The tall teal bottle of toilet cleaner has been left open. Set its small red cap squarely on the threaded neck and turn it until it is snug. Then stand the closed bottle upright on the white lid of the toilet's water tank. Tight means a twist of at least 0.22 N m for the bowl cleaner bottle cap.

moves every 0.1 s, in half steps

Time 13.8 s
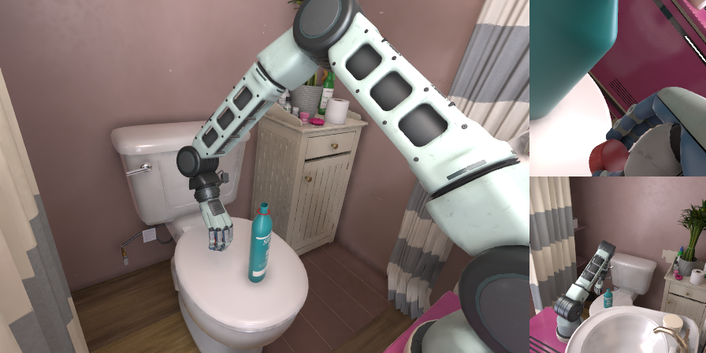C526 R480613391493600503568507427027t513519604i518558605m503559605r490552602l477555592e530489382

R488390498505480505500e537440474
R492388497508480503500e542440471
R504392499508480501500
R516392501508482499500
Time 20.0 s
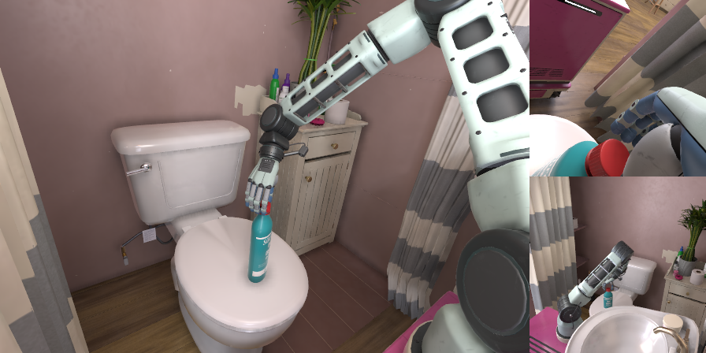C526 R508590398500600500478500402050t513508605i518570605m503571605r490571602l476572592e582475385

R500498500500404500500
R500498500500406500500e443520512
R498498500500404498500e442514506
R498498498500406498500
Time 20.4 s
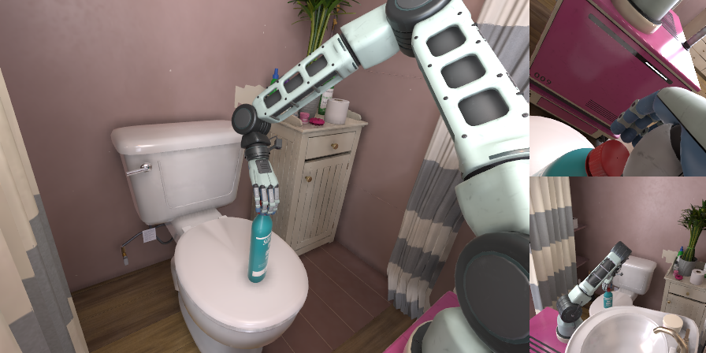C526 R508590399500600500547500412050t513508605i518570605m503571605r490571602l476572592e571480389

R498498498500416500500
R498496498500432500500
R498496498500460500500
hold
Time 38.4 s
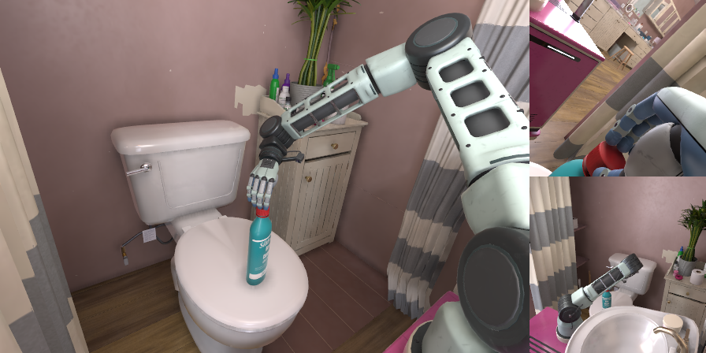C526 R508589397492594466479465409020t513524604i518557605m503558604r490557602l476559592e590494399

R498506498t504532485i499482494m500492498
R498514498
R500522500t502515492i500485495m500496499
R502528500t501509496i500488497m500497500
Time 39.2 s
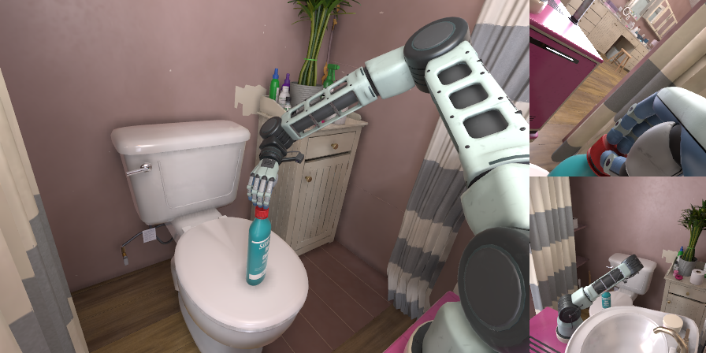C526 R508589398492593464479463409009t514535601i517557604m503557603r490553602l476554592e590496400

R500534498i500495500
R502538500t500498501
R504540503t500501500i500494500
R504542501t500503500
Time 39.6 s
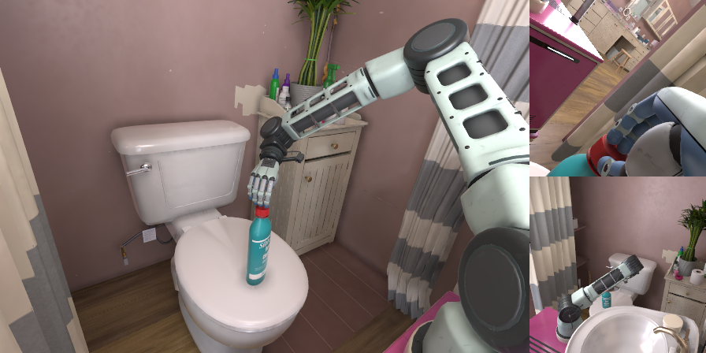C526 R509589399492593464479463409013t513531602i517557604m503556603r490552602l476553592e590497400

Rt500504499i500493500m500498502
R499542494t500504498i500492499m500498501
R499542494t500504498
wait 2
R499532492
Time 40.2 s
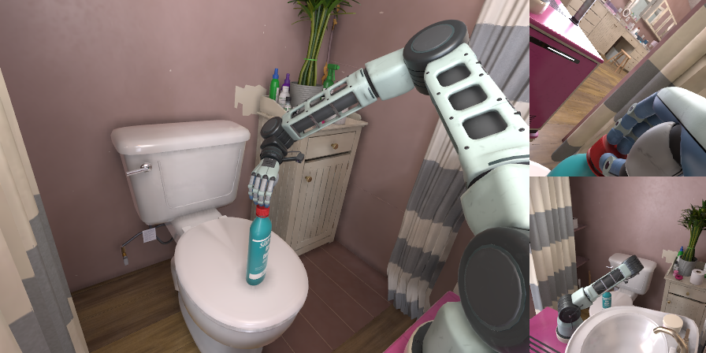C526 R509589399491593464480463410010t514534602i517557604m503556603r490552602l476553592e590497400

R498524487
R497516485
R498510487
R498504489
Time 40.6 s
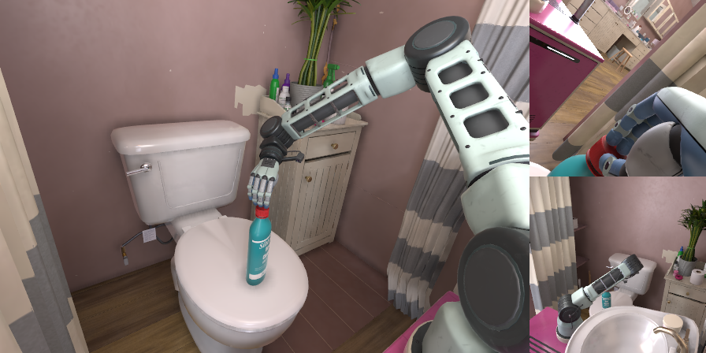C526 R508589398492593465479464409009t513534602i517556604m503555603r490552602l476553592e590495399

R498498489i500493499
R497494491t500501500i500495499m500500501r500501500l500502500
R497488493t500492502i500502501m500503502r500506500l500506500
R499480496t499480502i500513501m500511501r500512500l500513500
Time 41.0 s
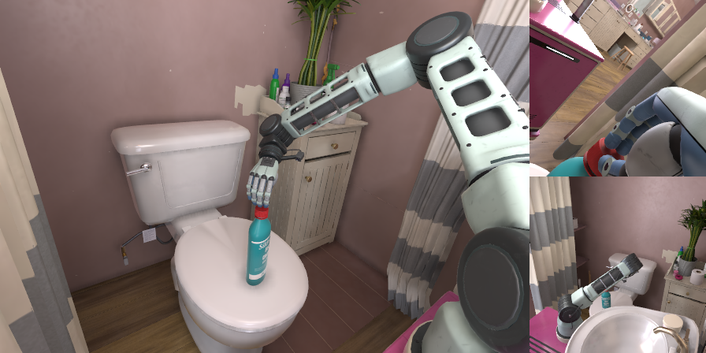C526 R508587397492594466479465409013t513530603i517554605m503556605r490555602l476557592e590494398

R501474496t499486502i500507501m500504501r500506500l501506500
R500476498t499483501i500511500m500509500r500511500l501509500
R498480498t500488500i500509500m500509500r500510500l500510500
R498486498t500491500i500509500
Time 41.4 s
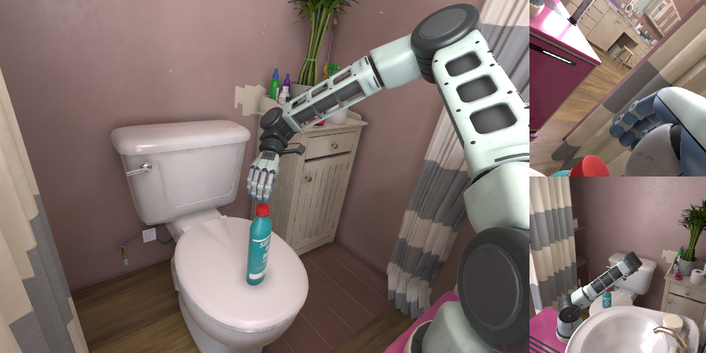C526 R508583396492594467479466408045t512510604i517568605m503568605r490568602l477570592e591491396

R500494498r500505500
hold
hold
R500510498
R500522498
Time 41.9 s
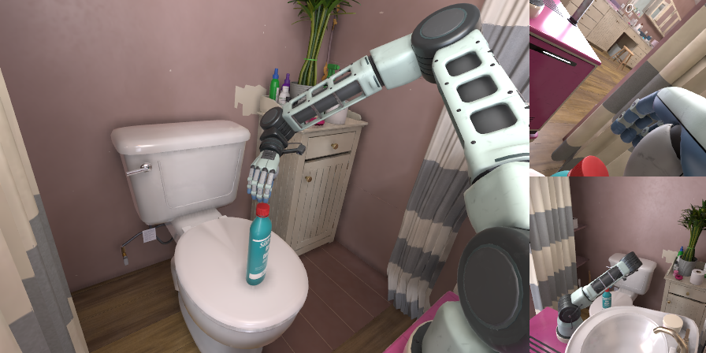C526 R508584397492594467479466408050t512508604i517570605m503571605r490571602l476572592e591491397

R498526498
R498524498
R500514498
R500504498
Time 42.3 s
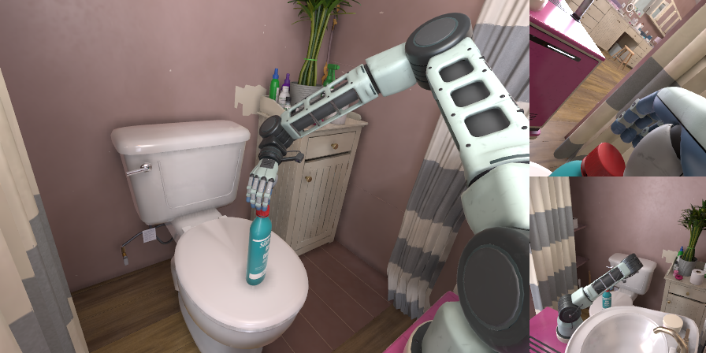C526 R508589396492594466479466408050t512508604i517570605m503571605r490571602l476572592e590494399

hold
hold
Rt500505500i500496500m500496500r500496500l500496500
Rt501511500i500495500m500498500
Rt500504500i500497500m500497500r500497500l500498500
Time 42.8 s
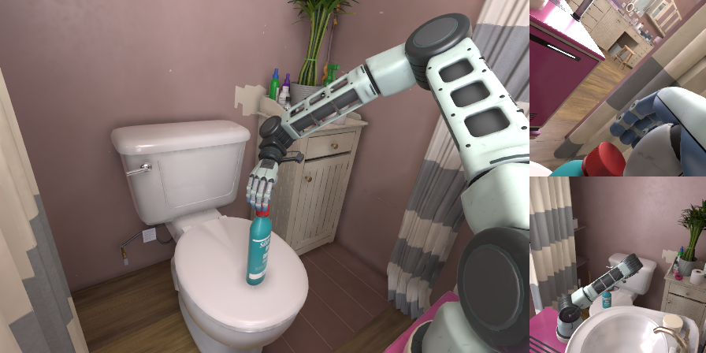C526 R508589396492594467479466408041t513514604i517567605m503568605r490568602l476569592e590494399

Rt501511499i500495500m500497500l500499500
Rt500502500m500496500r500496500l500496500
Rt500503500i500495500m500490500r500490500l501490500
Rt499497500i500495500m500495500r500495500l500496500
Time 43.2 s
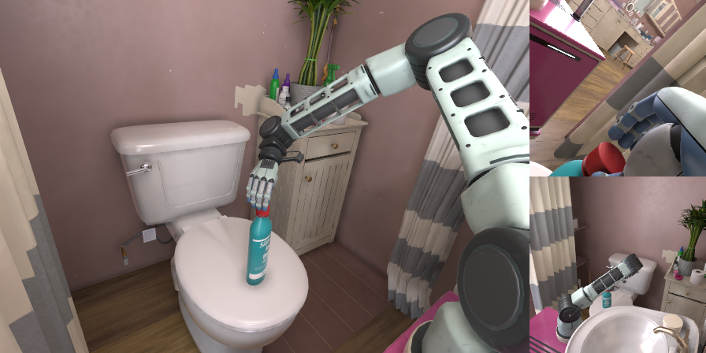C526 R508589397492594467479466408031t513518604i517562605m503561605r490561602l477562592e590494399

Ri500495500m500495500r500495500l500496500
Rt500499500i501500500m500499500r500497500l500497500
Rt501510498i500497499m500497499
Rt500503500i500498500m500498500
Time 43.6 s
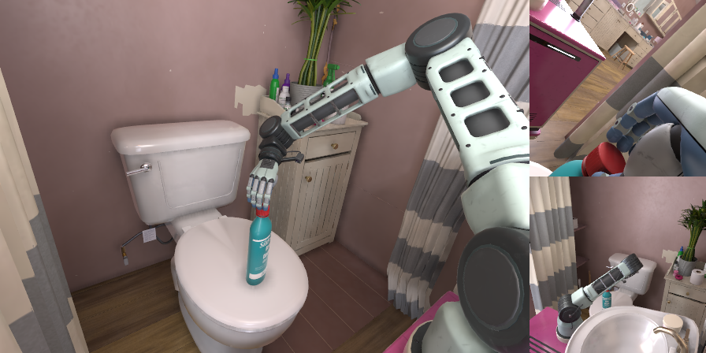C526 R508589396492594467479466408027t513519604i518558605m503559605r490558602l477559592e590494399

R500498500m500498500
Rt501512498i500495499m500496499r500496500l500497500
Rt502527491i500487496m500492497
Rt504535485i499483494m500489496
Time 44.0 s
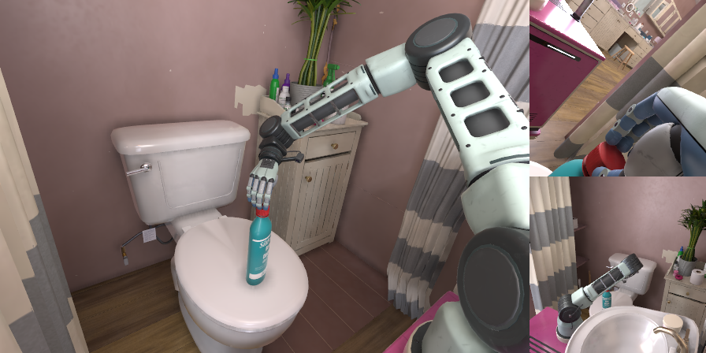C526 R508589397492594466479466408023t513522604i518556605m503559606r490554602l477557592e590494399

R500504498i499482493m501488495e492498501
R500512498t503533484i499479492m501484494r500497500l500497500e491502503
R500518498t503532485i499477491m501482494l500496500e495510505
R500522500t503533484i499478492m501483495
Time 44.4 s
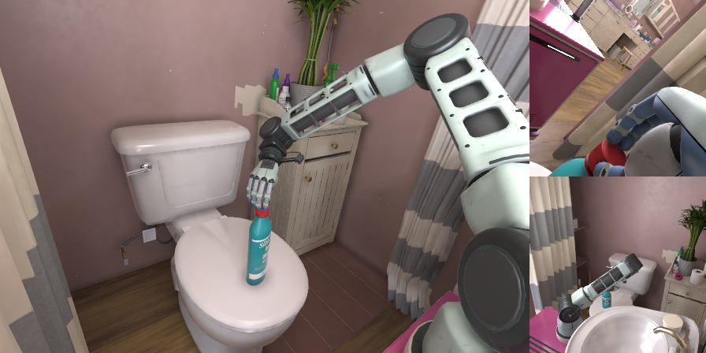C526 R508590397492593465479464409022t513526603i517558605m502561605r489552602l477553592e589494399

R500524500
R500526500
hold
hold
